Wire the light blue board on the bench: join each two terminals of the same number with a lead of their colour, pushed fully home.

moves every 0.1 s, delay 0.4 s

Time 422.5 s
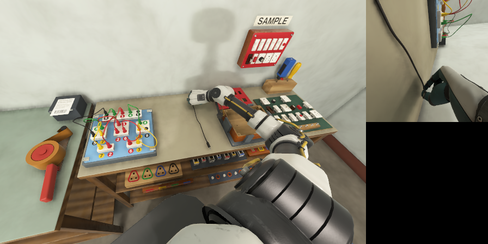C550 R519636404479569570403496475000t515538624i516555626m506544568r490541560l478540554e587591307 E462546

R468469484509493504500
R463467482511492506500
R456469480511491509500
R452474479509489510500
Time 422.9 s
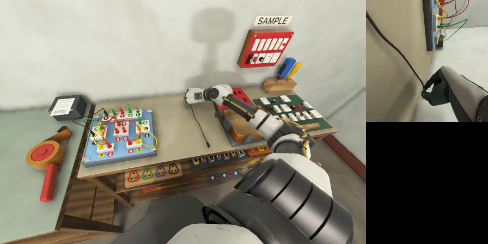C550 R513630401475565571404495472000t515538624i516555626m506544568r490541560l478540554e588590307 E462546

R447483480504487510500
R444493480499486508500
R443501483494485504500
R444505486490484500500
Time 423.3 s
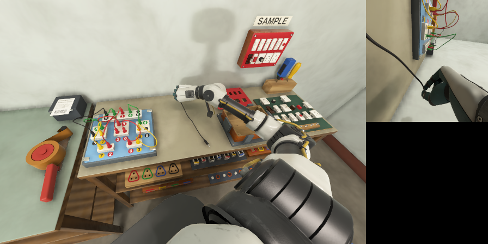C550 R496617393461551576409490459000t515538624i516555626m506544568r490541560l478540554e588590307 E462546

R446510493488485494500
R453516501487487488500
R463521508488491481500
R475525510491494477500t501505498i501495498
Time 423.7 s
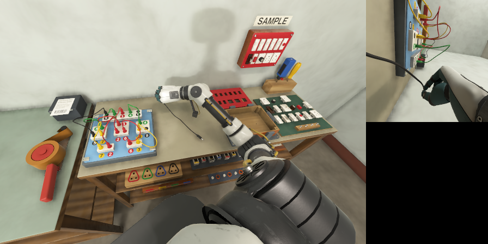C550 R472616386442549564421481442000t515538624i516555626m506544568r490541560l478540554e570607307 E462546

R484527506494497476500t501506498i501494498m500500499
R491527501497499479500t501507498m500500498r500501499l501500499
R495522499499501487500
R498516500500501495500r500501499
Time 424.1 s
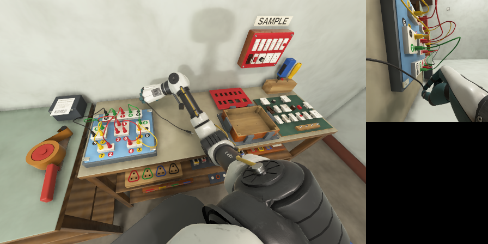C550 R456623386442567546427483433000t515538624i516555626m506544568r490541560l478540554e536611314 E462546

R500509500t501505498i501495498
Rt501504499i501496499
Rm500500501r500500501l500500501
hold
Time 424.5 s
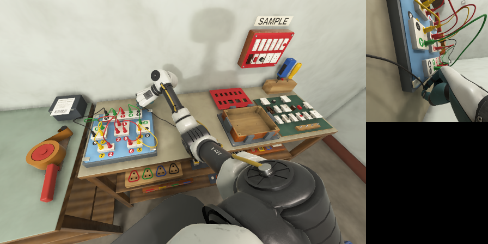C550 R452636388462583540427499432000t515538624i516555625m506544566r490542559l479540554e518606316 E462546

Rt501506498i501495498
Rt501507498i501494498r500500499
R500498499500500500500m500500499l500500499
hold
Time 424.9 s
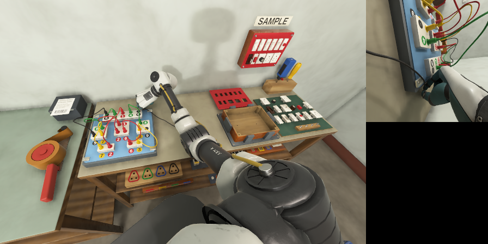C550 R451637388462584540426499432000t515538624i516555626m506544567r490542560l479540554e517606316 E462546

Rm500500498
Rr499500499
hold
hold
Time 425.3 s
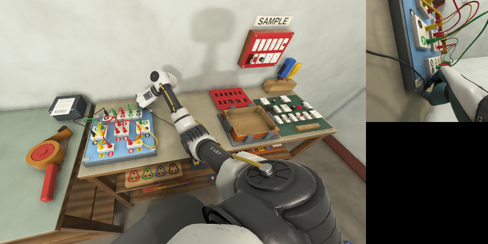C550 R451637388463584540426499432000t515538624i516554626m506544567r490542559l478541554e517606316 E462546

Rt500502499i500498499m500500502r500500502l501500501
Rt500497500i499504500r501498504l500500502
Rt500494500i499507500m500499507r500499506l501499506
Ri499507500
Ri499507500m500500505r500501503l501499503
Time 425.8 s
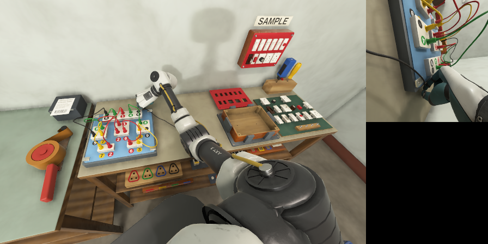C550 R451637388463584540426499432000t515538624i516554626m506544565r490542558l478541553e517606316 E462546

Rr500500502
Ri499505500
R498497497i499505501m500500501
R497492498501500500500
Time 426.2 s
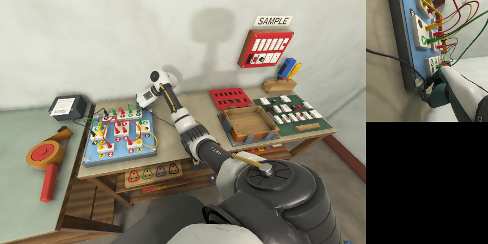C550 R451637388463584540426499432003t515533624i516559625m506543572r490541565l479539559e517606316 E462546

R495486501
R493478505i500500501
R493476507i500498500
R496483504
Ri500498499
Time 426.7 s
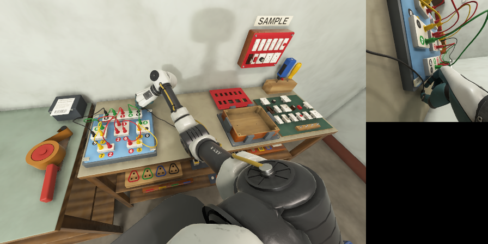C550 R451636388463584540426499432006t515532624i515564625m506544574r490540566l479539559e516606316 E462546

hold
hold
hold
hold
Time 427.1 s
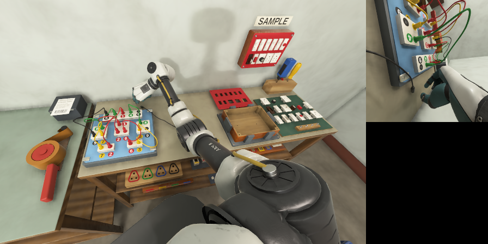C550 R449629391463584540426500432006t515532624i515562626m506544574r490540566l479539559e513601319 E462546

hold
R501502499496503501500
R502506499491506503500
R503508499489508505500
R503508499489508505500
R503508499489508505500
R503507498490507504500
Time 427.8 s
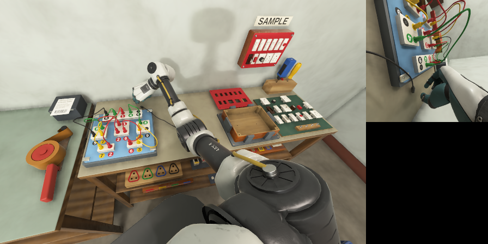C550 R449629391463584539425498434005t515532624i515562625m506544574r490540566l479539559e514601319 E462546

R502508496494505502500
R501507494498502501500
R500505494
R500502496
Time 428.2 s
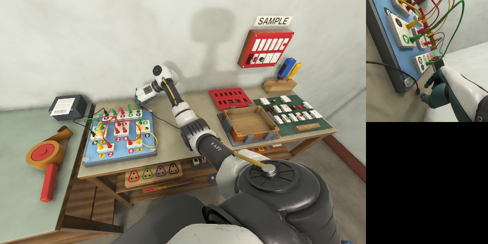C550 R450633391461587529419482444005t515532624i515562625m506544574r490540566l479539559e517601320 E462546

R500500497
hold
Rt500504500i500496500
hold
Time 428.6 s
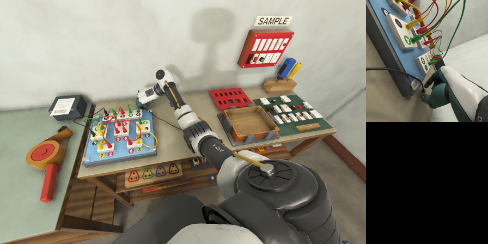C550 R451637389460588526417478449005t515532624i515562625m506544574r490540566l479539559e519604319 E462546

Rt500504500i500496500
Rt500504500i500496500
Rt500504500i501496500
Rt500504500
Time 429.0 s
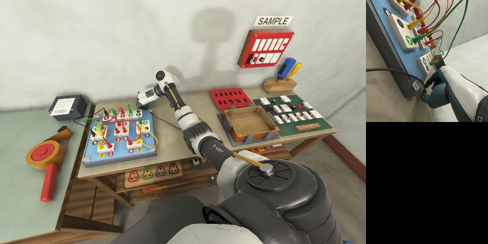C550 R451638389460588526417478449004t515533624i515561625m506544574r490540566l479539559e519604318 E462546

Rt501503499i501496499m500500499r500500499
Ri500496498m500500497r500500497l500500498
Rt500505498i500494498
R500497499m500500497r500500497l500500497
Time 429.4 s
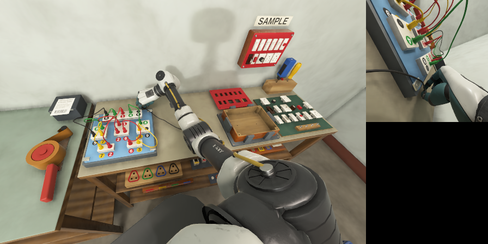C550 R451638389460588526417478449000t515537625i516557626m506544574r490540566l479539559e519604318 E462546

R500495499i501495499m500500497l500501498
R500493499m500500497r500501498
R500489498
R500484498
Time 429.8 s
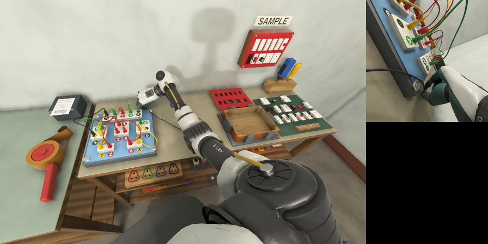C550 R451638389460588526417478449000t515537624i516555625m506544572r490540564l479539558e519604318 E462546

R500485498
R499491499
hold
R500498499i501494498m500500499r500500499l500500499
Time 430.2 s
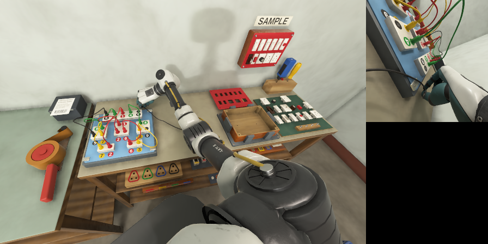C550 R451636389460588526417478449000t515538624i516555626m507544569r490541561l478540556e519604319 E462546

Rt501506499
R502493497499500501500t501507498i501493498m500500499r500500498
R505484496498502504500m500500499r500501498l501501499
R510474495495505508500m500500498
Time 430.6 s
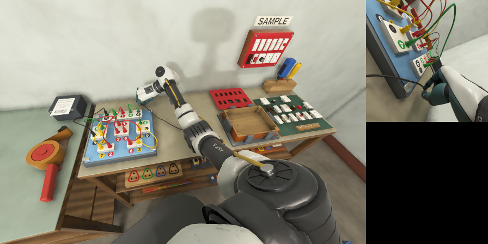C550 R451632389460588526417478449000t515538624i516555626m507544569r490541561l478540556e519603319 E462546

R514467494490507513500t501507498l500500499
R516463493486509516500l500500499
R517460492483511518500
R517457491481511517500
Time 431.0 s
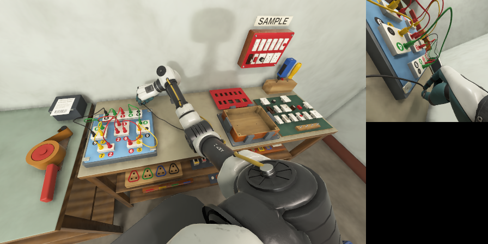C550 R452629388458587525417475450000t515538624i517555626m507544567r490541559l478540554e521604319 E462546

R519452490479510515500
R520447490478509512500
R521443489478507509500
R522439489479505505500
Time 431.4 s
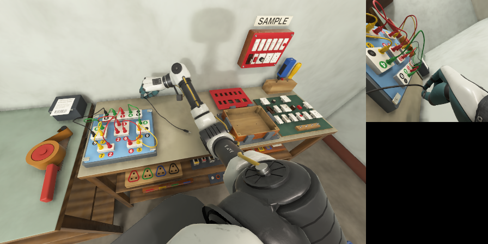C550 R457615386444581516419450468000t515538624i517555626m507544566r490542559l478541553e537606319 E462546

R523439489481504501500
R529443495483504498500
R538451503485505495500
R546463513487506493500
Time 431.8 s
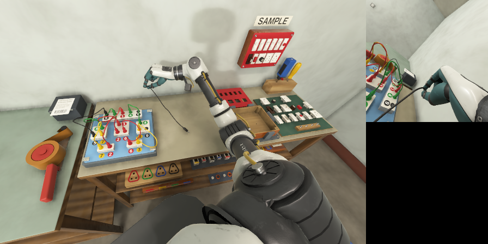C550 R465593382431573501427431497000t515538624i517555626m507544566r490542559l478541553e555601320 E462546

R551476522489508492500
R554486527490510491500
R555491529491511491500
R555492530492511492500
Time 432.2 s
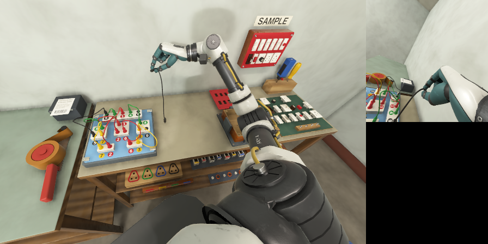C550 R478571380433573487426435519000t515538624i517555626m507544566r490542559l478541553e568587324 E462546

R555492530493512493500
R555494529494513494500
R555498527494513494500
R537512519493510493500
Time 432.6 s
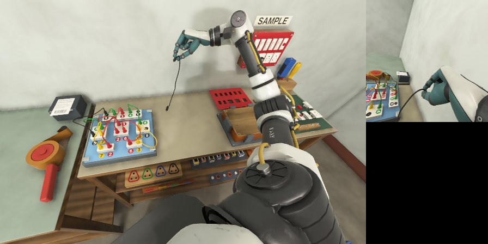C550 R500564391440578484423449538000t515538624i517555626m507544566r490542559l478541553e576575325 E462546

R506532509492504492500
R477546498492498492500
R460547489492494492500
R454542482493492493500
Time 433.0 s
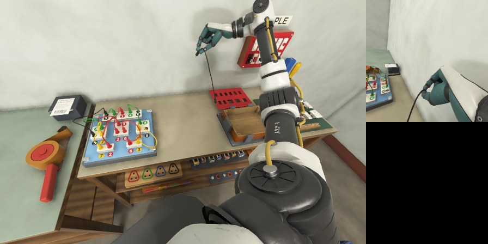C550 R524562404444582487428460556000t515538624i517555626m507544566r490542559l478541553e576568327 E462546

R451537480493491494500
R448532479493491495500
R444526478494492496500
R443520477495492496500
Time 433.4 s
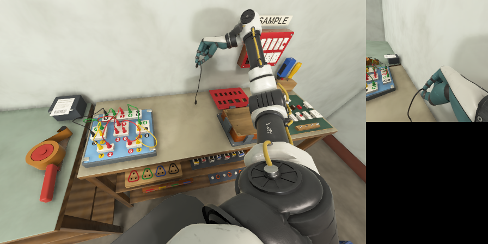C550 R519579405453585477424475560000t515538624i517555626m507544566r490542559l478541553e568574329 E462546

R442517476495492496500
R441515476495493497500
R441515475495494497500
R443516476496494497500
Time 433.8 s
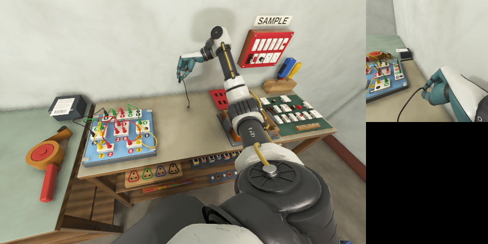C550 R498594396463585463416487552000t515538624i517555626m507544566r490542559l478541553e554585330 E462546

R447518478497495498500
R454521481497497498500
R462523483498498498500
R472521487
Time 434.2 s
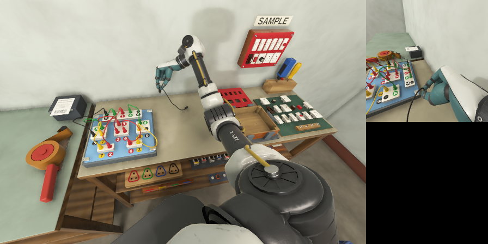C550 R474602386472584453410495544000t515538624i517555626m507544566r490542559l478541553e534592329 E462546

R479518490
R488511494500500500500
R494504496
hold
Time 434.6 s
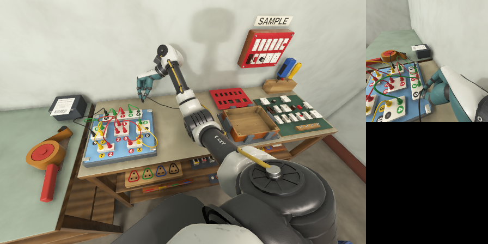C550 R455611378478582447408500539000t514538624i517555626m507544566r490542559l478541553e518595325 E462546

hold
hold
hold
hold
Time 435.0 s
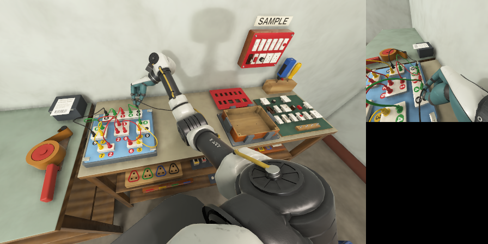C550 R449617375478582447408500538000t514538624i517555626m507544566r490542559l478541553e514597322 E462546

hold
hold
hold
R500501499499500499500
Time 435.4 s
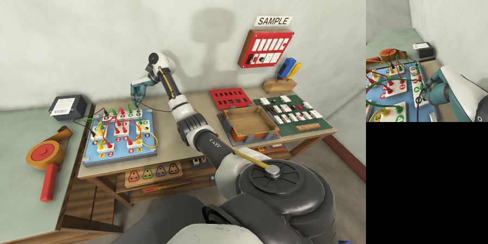C550 R449617375478582447408500538000t515538624i517555626m507544566r490542559l478541553e513597322 E462546

R500503498497500497500
R500504498
R500504499
R500504499
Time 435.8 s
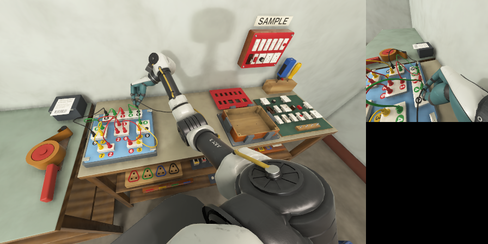C550 R449617375478582447408500538000t515538624i517555626m507544566r490542559l478541553e513597322 E462546

R500504498
hold
hold
hold
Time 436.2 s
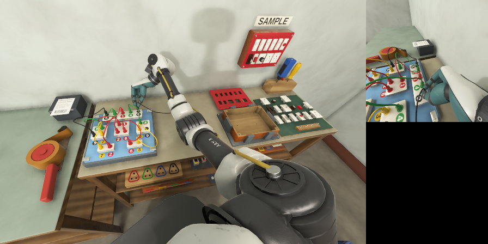C550 R449619375480581445408504538000t515538624i517555626m507544566r490542559l478541553e512596322 E462546

hold
R500503499t501510497i501490496m500501499r500500499l500500499
R499506499t501511497i501489496m500501498r499501498
R500507499l500501498
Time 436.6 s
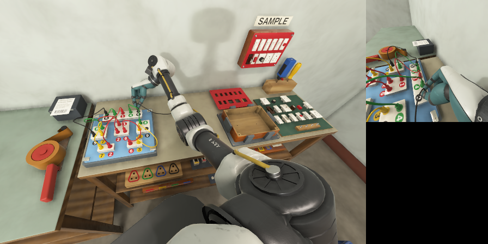C550 R449620375480581445408504538000t515538624i517555626m507544566r490542559l478541553e512597322 E462546

R500505499m500500498r500501498
R501506500
R501507500
R501509500
